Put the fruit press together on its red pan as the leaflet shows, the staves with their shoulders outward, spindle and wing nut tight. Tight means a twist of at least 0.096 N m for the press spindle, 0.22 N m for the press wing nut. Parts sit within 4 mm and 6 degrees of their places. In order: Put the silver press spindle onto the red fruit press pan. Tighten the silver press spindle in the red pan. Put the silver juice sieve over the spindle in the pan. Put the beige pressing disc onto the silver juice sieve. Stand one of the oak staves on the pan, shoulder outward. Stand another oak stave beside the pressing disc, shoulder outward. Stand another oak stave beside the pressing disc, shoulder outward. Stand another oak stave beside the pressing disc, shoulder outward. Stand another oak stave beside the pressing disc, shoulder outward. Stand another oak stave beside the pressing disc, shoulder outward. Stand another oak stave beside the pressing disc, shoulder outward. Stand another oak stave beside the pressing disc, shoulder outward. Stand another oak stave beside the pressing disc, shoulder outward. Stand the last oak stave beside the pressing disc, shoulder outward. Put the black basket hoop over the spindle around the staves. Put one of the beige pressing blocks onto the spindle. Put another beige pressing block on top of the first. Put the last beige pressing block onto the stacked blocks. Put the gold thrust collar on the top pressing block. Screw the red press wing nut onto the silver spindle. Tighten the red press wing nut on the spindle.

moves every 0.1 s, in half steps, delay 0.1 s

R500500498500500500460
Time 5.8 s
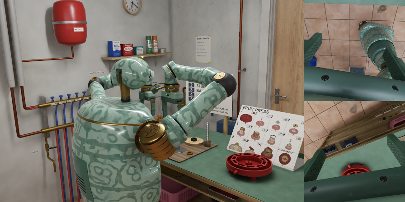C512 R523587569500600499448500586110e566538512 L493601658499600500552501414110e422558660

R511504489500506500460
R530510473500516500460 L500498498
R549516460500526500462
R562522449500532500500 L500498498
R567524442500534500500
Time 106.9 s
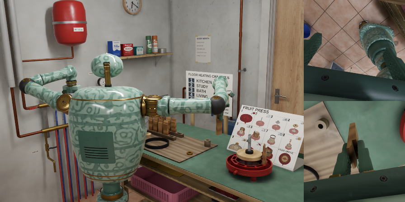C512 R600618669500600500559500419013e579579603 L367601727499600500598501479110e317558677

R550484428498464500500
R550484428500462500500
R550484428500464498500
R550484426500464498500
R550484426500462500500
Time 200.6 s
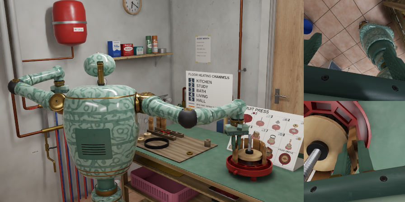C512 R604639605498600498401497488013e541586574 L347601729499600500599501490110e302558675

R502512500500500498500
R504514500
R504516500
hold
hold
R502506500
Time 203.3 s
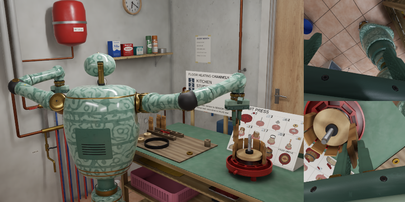C512 R604606605499600498401498488013e541566576 L347601729499600500599501490110e302558675

R500566500
R502576498
R502576498
R500576500
R500570500e500550498
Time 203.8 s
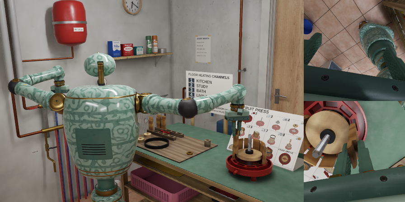C512 R605622605498600498401498488013e541575574 L347601729499600500599501490110e302558675

R500542500
hold
hold
hold
R500500500
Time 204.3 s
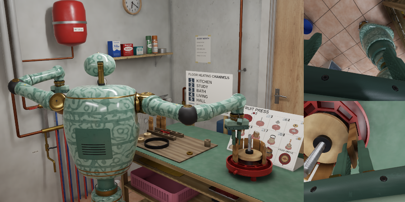C512 R605632605499600498401498488013e541582574 L347601729499600500599501490110e302558675

R500504500
R498508502498498498500
R498510502
R502514502500500500500
R502516502
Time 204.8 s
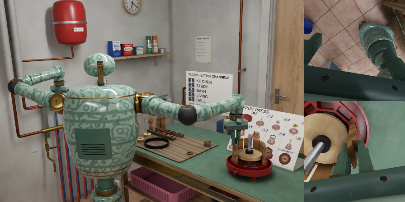C512 R604633605499600497401499487013e541582574 L346601729499600500599501490110e302558675

R502510502
R500508500
R500508502
R502510502
R502510502
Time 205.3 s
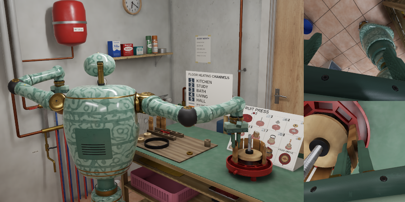C512 R604636605499600497401499488013e541584574 L347601729499600500599501490110e302558675

R502510502
R502510502
R502510502
R502510502
R502510502
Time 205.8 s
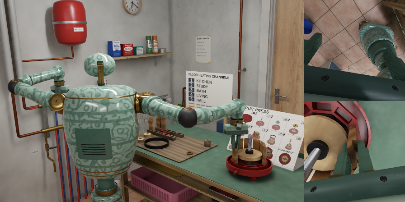C512 R604639605498600497401498488013e541585574 L347601729499600500599501490110e302558675

R502512502
R502500500500500500500
R502500502
R502502502
hold
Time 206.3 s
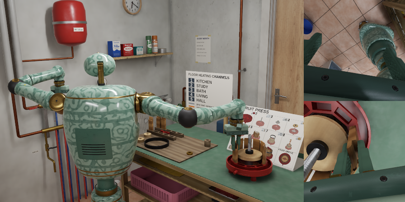C512 R604639605498600496401498488013e541585574 L347601729499600500599501490110e302558675

hold
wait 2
R502504502502500498500
R502508502
R502512502
R502516502502500500500
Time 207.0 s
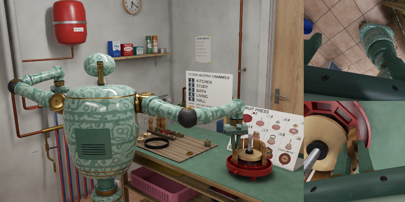C512 R604639605499600497401499488013e541585574 L346601729499600500599501490110e302558675

hold
hold
R502506502
R502498502
R502488502
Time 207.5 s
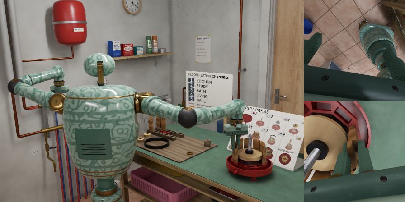C512 R604639605499600497401498488013e541585574 L347601729499600500599501490110e302558675

R502478502
R502474502
R502478502
R502488502
R502494502
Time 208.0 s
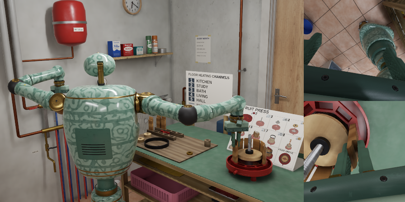C512 R604634605498600497401498488013e541582574 L347601729499600500599501490110e302558675

hold
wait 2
R502494500
R502492498
R502496498
R502504498
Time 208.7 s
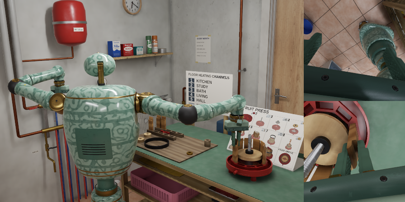C512 R604633605498600497401498488013e541582574 L347601729499600500599501490110e302558675

R502510498
R502510500
R502510500
R502510500
R502510500
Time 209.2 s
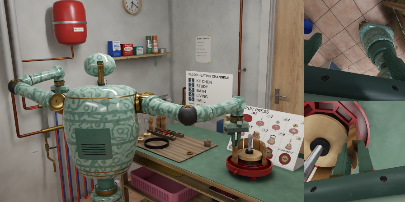C512 R604636605498600497401498488013e541583574 L347601729499600500599501490110e302558675

R504510500
R504510500
R502510500500500496500
R502510500
R504510500
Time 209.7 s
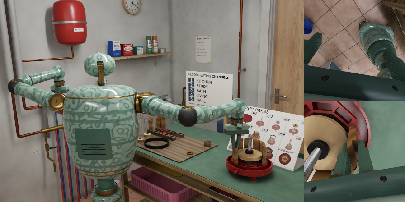C512 R604638605498600497401498488013e541584574 L347601729499600500599501490110e302558675

R504512500
R504514500e498518500
R502502500500500500500e500502500
R504500500e498492498
hold
